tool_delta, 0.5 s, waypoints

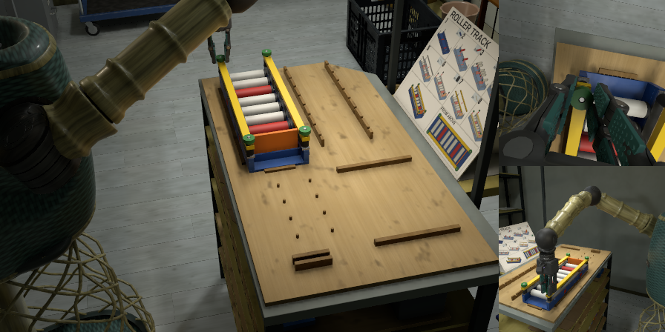R -131 868 1737, 0 100 0, 100 0 7, 25. Base. Camera 989, -3 60 80, 100 5 0

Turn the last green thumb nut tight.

R500500500499500621475
